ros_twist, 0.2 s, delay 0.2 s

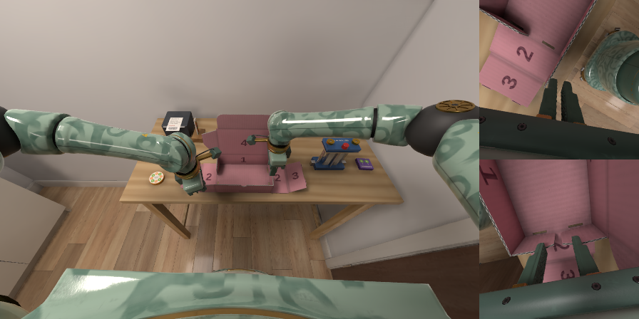R 479 -105 893, 1 -1 -100, 100 4 1, 38. L 385 137 914, 13 -10 -99, -94 -32 -9, 8. Base. Head 2 53. Camera 124 3 1410, 60 2 -80, 4 -100 0

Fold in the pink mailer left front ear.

right_twist: {linear: {x: 0.000, y: 0.000, z: 0.000}, angular: {x: 0.00, y: 0.00, z: 0.00}}
right_gripper: {position: 0.039}
left_twist: {linear: {x: -0.014, y: 0.013, z: -0.027}, angular: {x: 0.09, y: 0.10, z: -0.31}}
left_gripper: {position: 0.009}
cmd_vel: {linear: {x: 0.000, y: 0.000}, angular: {z: 0.00}}
head: {pan: 0.00, tilt: 0.00}
